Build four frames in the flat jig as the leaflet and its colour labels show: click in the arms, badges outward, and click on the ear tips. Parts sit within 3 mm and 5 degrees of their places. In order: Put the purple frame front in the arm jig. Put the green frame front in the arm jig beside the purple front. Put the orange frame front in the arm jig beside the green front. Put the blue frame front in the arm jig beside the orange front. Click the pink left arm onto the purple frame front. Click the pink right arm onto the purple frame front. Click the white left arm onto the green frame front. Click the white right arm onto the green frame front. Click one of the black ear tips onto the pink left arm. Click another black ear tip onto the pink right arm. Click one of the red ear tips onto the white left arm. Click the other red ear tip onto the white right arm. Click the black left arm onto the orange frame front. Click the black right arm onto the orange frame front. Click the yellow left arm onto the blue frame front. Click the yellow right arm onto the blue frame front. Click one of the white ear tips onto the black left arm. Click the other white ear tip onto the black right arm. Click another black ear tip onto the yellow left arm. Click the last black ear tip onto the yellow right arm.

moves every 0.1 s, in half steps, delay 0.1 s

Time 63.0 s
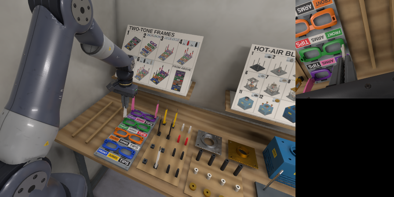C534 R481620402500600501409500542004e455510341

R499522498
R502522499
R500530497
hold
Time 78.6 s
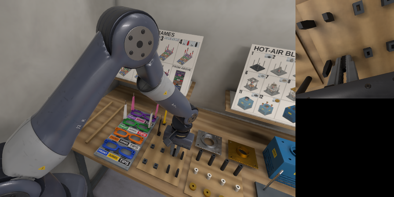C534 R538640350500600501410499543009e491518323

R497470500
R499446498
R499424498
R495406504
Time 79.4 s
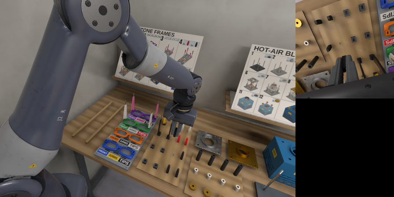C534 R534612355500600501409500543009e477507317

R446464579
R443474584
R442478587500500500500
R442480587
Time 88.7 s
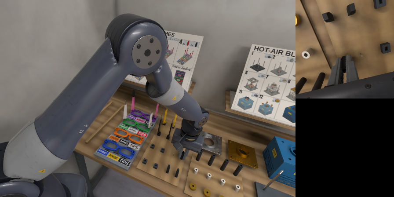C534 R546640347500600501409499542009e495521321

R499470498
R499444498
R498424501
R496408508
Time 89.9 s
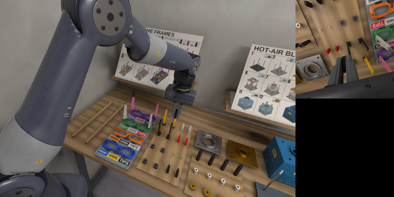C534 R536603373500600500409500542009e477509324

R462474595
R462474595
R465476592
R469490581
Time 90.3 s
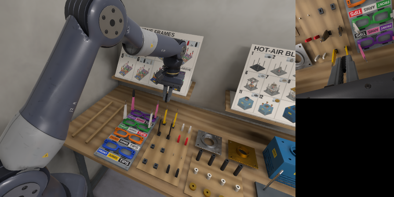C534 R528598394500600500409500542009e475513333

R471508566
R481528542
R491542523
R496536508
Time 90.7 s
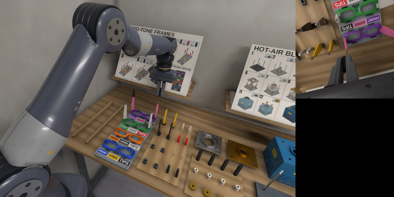C534 R523600406500600500409500542009e474519342

R498522501
hold
hold
R500498497
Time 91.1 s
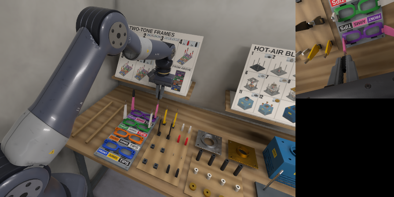C534 R523606408500600501409499542009e475521344

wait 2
R497504497500498500500
R496510498
R496516498
R497520497
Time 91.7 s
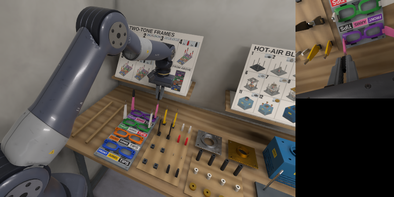C534 R523607407500600501409499541009e475521344

R499528498
R500536500
R499542498
R497538497
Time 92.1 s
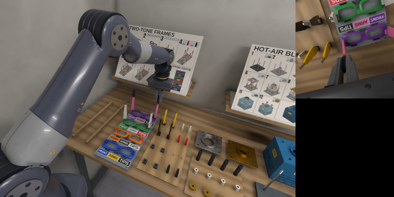C534 R523612408500600501409500541009e476522345

R497532497
R497526497
R497518497
R497510497
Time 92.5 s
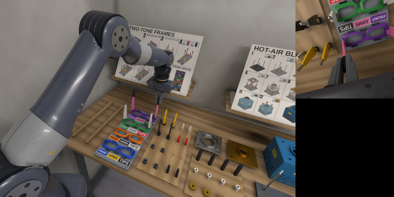C534 R523614407500600501409500541009e476523345

R497500497
R499494498
R499492498
hold
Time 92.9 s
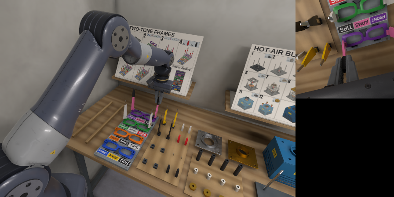C534 R522613407500600501409499541009e476523345

R499496498
hold
hold
R499502498
R502506499500500500513
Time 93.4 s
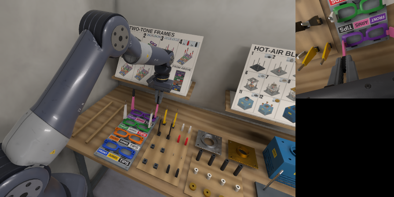C534 R522613407500600500409499541009e476522345

hold
R499500498
hold
hold
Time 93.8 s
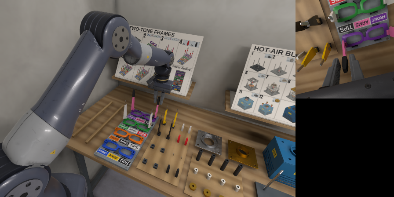C534 R522614407500600500409499541022e476523345

hold
R500488497
R500472497
R500452497
R502442496
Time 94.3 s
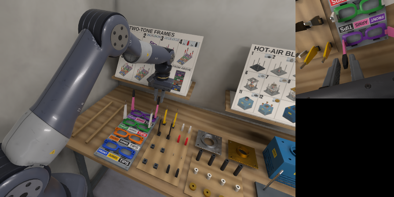C534 R523611407500600500409499541022e475522345

R510448487
R518470475
R534492456
R547512440
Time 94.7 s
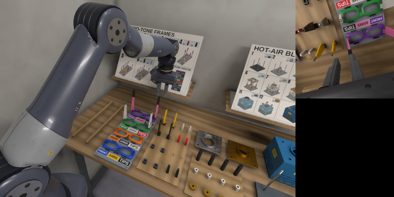C534 R525601404500600500409499541022e475519341

R555524428
R558526423
R560524422
R561526420
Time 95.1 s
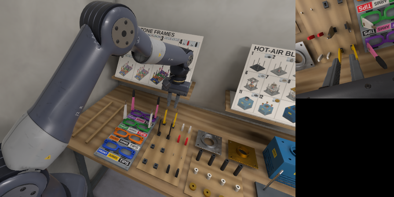C534 R538606388499600501409499541022e480517335

R560530422
R558536426
R547552437
R536566452
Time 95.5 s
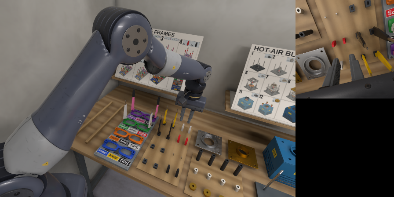C534 R551614371499600501409499541022e488519329

R521568469
R510558487
R502540496
R499522498
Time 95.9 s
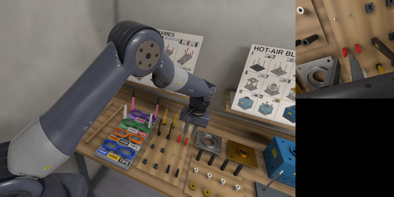C534 R555626366499600501409499541022e494525328

hold
R497500500
hold
hold
R498512501500502500500
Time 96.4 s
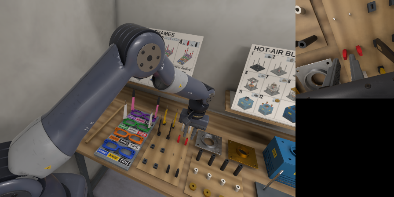C534 R555629366500600501409499541022e495526328

R498526501
R497538500
R497542500
R499534498
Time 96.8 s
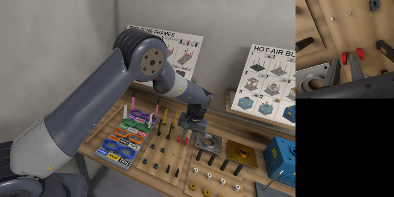C534 R555636366499600500409499542022e497528330

R499522498
R499510498
hold
hold
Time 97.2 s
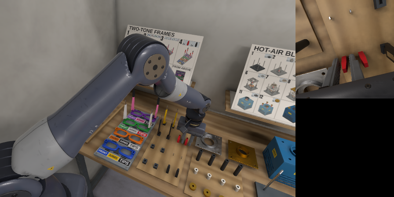C534 R555640366500600501409499542022e498531331

R498498501502500499478
hold
R499498498500500500500
hold
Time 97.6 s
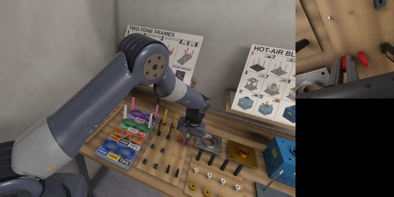C534 R555640366500600501409500542009e498531331

hold
hold
R499484498
R499468498
R500440500
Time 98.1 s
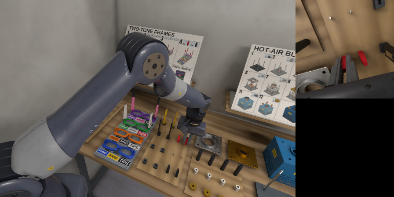C534 R555638366500600501409499542009e498530330

R498416501
R493400501
R485394504
R466404515
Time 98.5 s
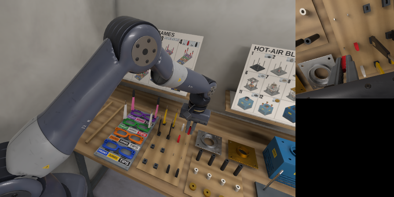C534 R554620366500600501409500542009e493523327

R442422527
R421446537
R408466546
R400480549
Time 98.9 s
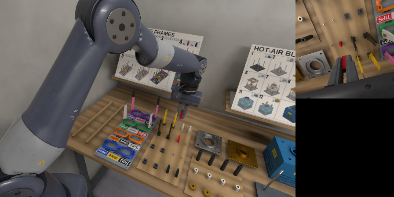C534 R541605373500600501409500542009e482513326

R400486549
R402486548
R402486548
R402488548
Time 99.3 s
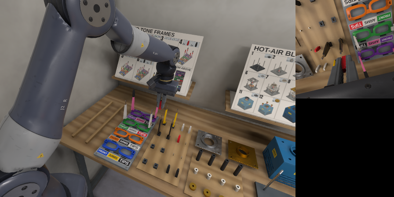C534 R519602384500600501409500542009e470507327

R402488548
R402488548
R402488548500498500500
R409492544
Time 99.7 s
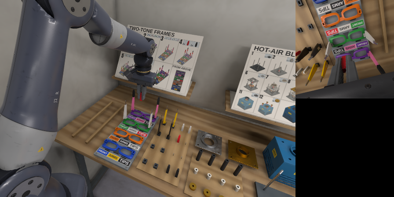C534 R500599393500600501409500542009e459504330

R420498538
R442518527
R466536515
R487534506
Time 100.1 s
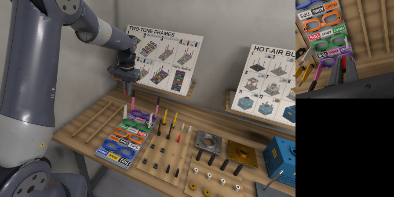C534 R482601402500600500409500541009e453504333

R497522503501500502500
R500510497
hold
hold
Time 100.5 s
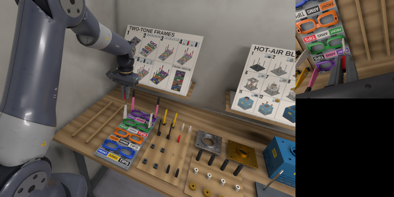C534 R481606403500600500409500541009e453506335

hold
R500506500
R498512501
R498516501
R499518498
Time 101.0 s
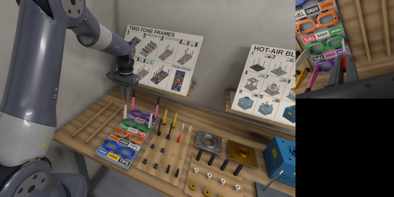C534 R481607403500600500409500541009e454506336

R500526497
R500536500
R499538498
R499534498
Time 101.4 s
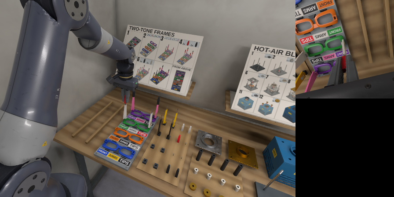C534 R481612403500600501409500541009e454508338

R500528497
hold
R499516498500500500500
R499508498
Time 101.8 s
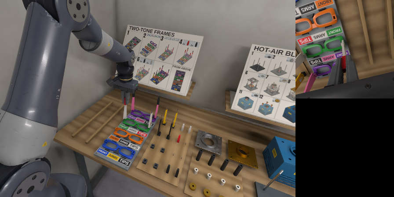C534 R481614403500600501409500541009e455508339

R499500498
R500494497
R502492499
hold
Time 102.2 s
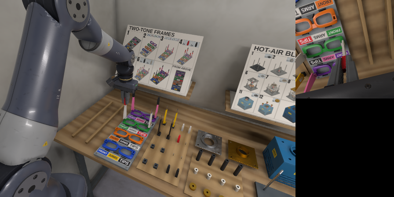C534 R481614403500600501409500541009e454508338

hold
R499498498
R499500498
R499504498
R500506500500500500513
R500504500
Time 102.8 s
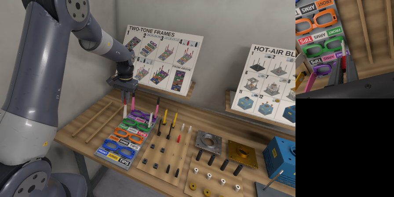C534 R481613403500600501409500541009e454508339

hold
hold
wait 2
R500486497
R500472497
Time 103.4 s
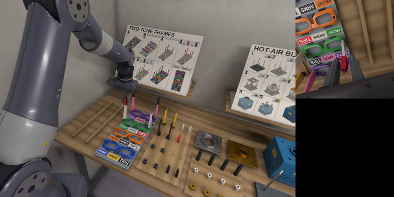C534 R481614403500600501409500541022e455508339

R500452497500502500500
R503440497500506500500
R512446493500512500500
R524464485500518500500
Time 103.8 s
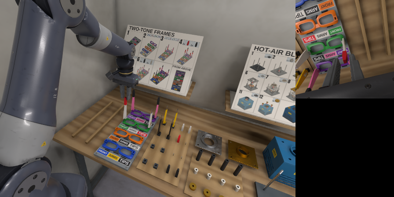C534 R481605403500600501410500543022e453505335

R536482481500524500500
R546494477500530500500
R558502470500534500500
R570504462500536500500
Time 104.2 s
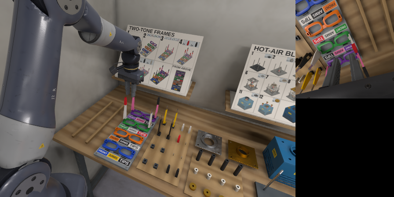C534 R489600399500600501419499559022e455504332

R576504460500536500500
R576504460500536500500
R574504461499536498500
R574502461499536498500
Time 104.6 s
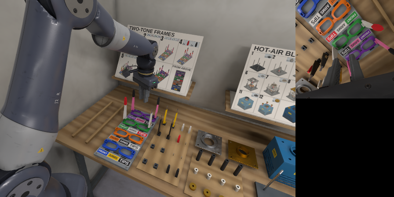C534 R503601392500600501435499576022e462505329

R574502461500536500500
R576504460500536500500
R576504460500538500500
R573504460500538500500
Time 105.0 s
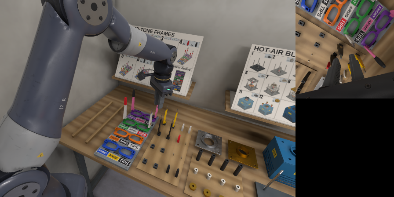C534 R521602383500600500462499592022e469507327

R567506465499536498500
R558508470499534498500
R546514474500536500500
R539520478500536500500
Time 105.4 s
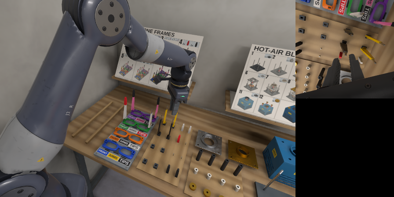C534 R536603375500600500489500599022e477511326

R539540481499536498500
R539560481499536498500
R527572485500536500500
R514576491502534499500
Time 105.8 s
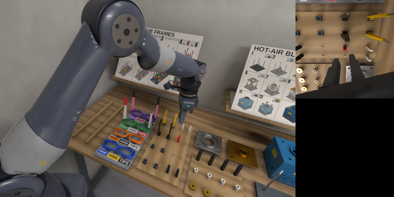C534 R545612371500600499517501599022e485516327

R502568496502530499500
R499554498500524500500
R499534498500514500500
R500518500
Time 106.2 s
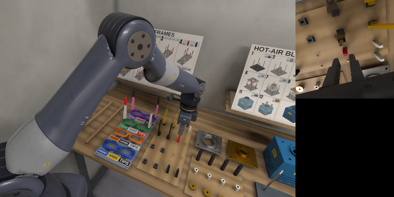C534 R547627369499600500539501592022e490522330

R497508500
hold
hold
hold
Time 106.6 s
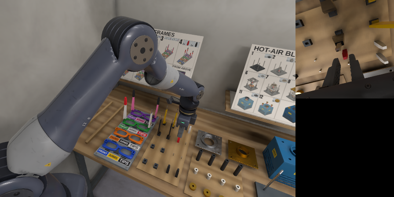C534 R547630370499600500541500591022e491523330

R499510498499502498500
R497524500
R497538500
R497544500
R499536498
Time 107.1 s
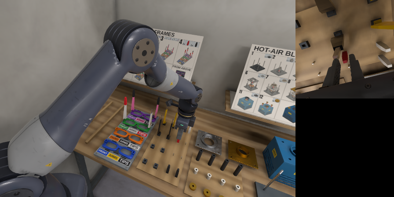C534 R547635370500600499542501591022e492525332

R499520498
R499508498
hold
hold
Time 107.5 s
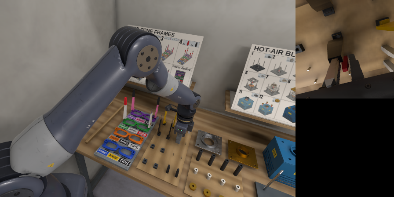C534 R547640370500600499542501591022e494528333

R500498500500500500478
hold
hold
hold
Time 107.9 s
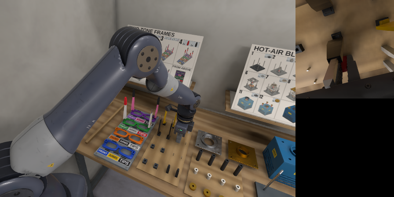C534 R547640370500600499542501591012e494528333

hold
hold
R497486500
R497470500
R499444498
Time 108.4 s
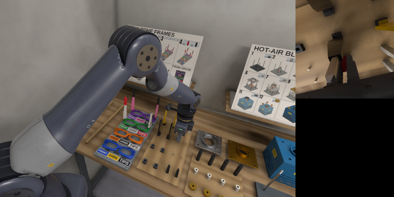C534 R547638370500600499542501591011e494528333

R499424498
R497406500
R493398504
R479398512
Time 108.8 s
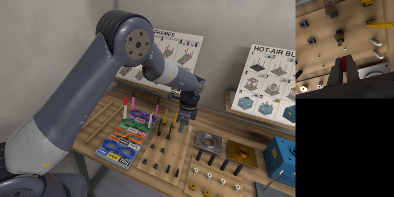C534 R547621370500600499542501591011e489520329

R460406521
R439426533
R422444541
R415462548
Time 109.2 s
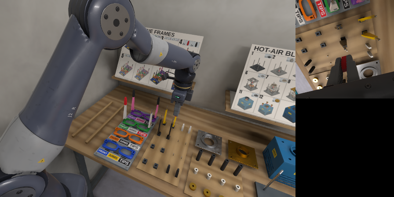C534 R536603375500600499542501591011e479512327

R412474547
R421488543501498502500
R436500535
R457520523
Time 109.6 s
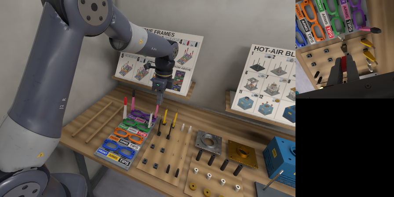C534 R519598385500600499541501591011e468507328

R475536513
R490534506
R496524501
R499510498
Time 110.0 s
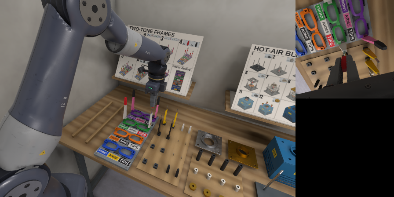C534 R514605388500600499541501591011e467508331

hold
hold
R499504498
R497512500500500497500
R497516500
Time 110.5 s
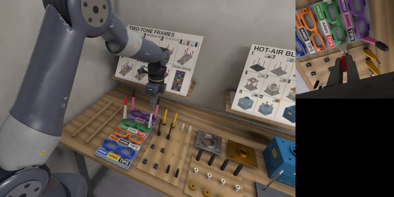C534 R514606388500600499541501591011e467508331

R499518498500500500500
R500528500
R500538500
R499540498
